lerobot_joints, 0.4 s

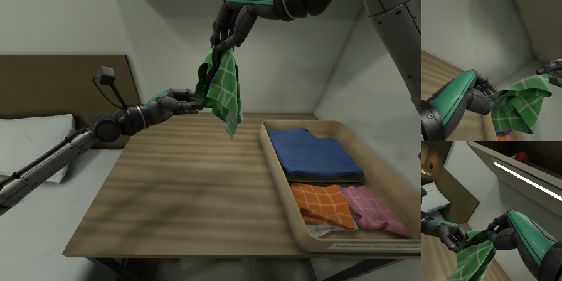R joints 84 36 -41 111 62 -71 30, 541 -25 1205, 36 36 -86, 72 49 50, 0, tips 19 52 120, 24 62 127, 4 47 122, -12 49 122, -27 50 109. L joints 47 50 -40 114 77 -21 75, 546 30 1082, 3 -100 -7, -100 -3 1, 15, tips 15 -34 124, 21 -63 125, 4 -64 125, -13 -64 122, -27 -66 109. Torso joints 225. Base. Head 0 32. Camera 154 0 1284, 76 0 -65, 0 -100 0
{"right_j1.pos": 84.0, "right_j2.pos": 36.4, "right_j3.pos": -41.2, "right_j4.pos": 111.1, "right_j5.pos": 62.0, "right_j6.pos": -70.8, "right_j7.pos": 29.8, "right_grip.pos": 0, "right_thumb_x.pos": 19.0, "right_thumb_y.pos": 51.8, "right_thumb_z.pos": 119.6, "right_index_x.pos": 24.3, "right_index_y.pos": 61.9, "right_index_z.pos": 127.3, "right_middle_x.pos": 4.0, "right_middle_y.pos": 47.0, "right_middle_z.pos": 121.6, "right_ring_x.pos": -12.3, "right_ring_y.pos": 48.9, "right_ring_z.pos": 121.6, "right_little_x.pos": -27.3, "right_little_y.pos": 50.3, "right_little_z.pos": 109.3, "left_j1.pos": 47.3, "left_j2.pos": 50.1, "left_j3.pos": -40.0, "left_j4.pos": 114.2, "left_j5.pos": 77.3, "left_j6.pos": -21.3, "left_j7.pos": 75.2, "left_grip.pos": 15, "left_thumb_x.pos": 15.1, "left_thumb_y.pos": -33.9, "left_thumb_z.pos": 123.6, "left_index_x.pos": 21.1, "left_index_y.pos": -62.8, "left_index_z.pos": 125.1, "left_middle_x.pos": 3.7, "left_middle_y.pos": -64.4, "left_middle_z.pos": 125.2, "left_ring_x.pos": -12.8, "left_ring_y.pos": -64.1, "left_ring_z.pos": 121.9, "left_little_x.pos": -27.2, "left_little_y.pos": -65.7, "left_little_z.pos": 109.2, "t1.pos": 225.2, "forward.pos": 0.0, "left.pos": 0.0, "turn_left.pos": 0.0, "pan.pos": 0.0, "tilt.pos": 32.0}

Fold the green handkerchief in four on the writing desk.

{"right_j1.pos": 84.0, "right_j2.pos": 36.4, "right_j3.pos": -41.1, "right_j4.pos": 111.1, "right_j5.pos": 62.0, "right_j6.pos": -70.8, "right_j7.pos": 29.8, "right_grip.pos": 0, "right_thumb_x.pos": 20.1, "right_thumb_y.pos": 74.3, "right_thumb_z.pos": 105.8, "right_index_x.pos": 19.5, "right_index_y.pos": 34.5, "right_index_z.pos": 116.0, "right_middle_x.pos": 4.3, "right_middle_y.pos": 45.0, "right_middle_z.pos": 120.4, "right_ring_x.pos": -12.3, "right_ring_y.pos": 48.8, "right_ring_z.pos": 121.6, "right_little_x.pos": -27.3, "right_little_y.pos": 50.3, "right_little_z.pos": 109.3, "left_j1.pos": 47.3, "left_j2.pos": 50.1, "left_j3.pos": -40.0, "left_j4.pos": 114.2, "left_j5.pos": 77.2, "left_j6.pos": -21.3, "left_j7.pos": 75.2, "left_grip.pos": 14, "left_thumb_x.pos": 15.0, "left_thumb_y.pos": -35.0, "left_thumb_z.pos": 124.2, "left_index_x.pos": 21.1, "left_index_y.pos": -60.8, "left_index_z.pos": 125.2, "left_middle_x.pos": 3.7, "left_middle_y.pos": -62.4, "left_middle_z.pos": 125.1, "left_ring_x.pos": -12.8, "left_ring_y.pos": -59.6, "left_ring_z.pos": 121.9, "left_little_x.pos": -27.2, "left_little_y.pos": -62.7, "left_little_z.pos": 109.2, "t1.pos": 225.2, "forward.pos": 0.0, "left.pos": 0.0, "turn_left.pos": 0.0, "pan.pos": 0.0, "tilt.pos": 32.1}
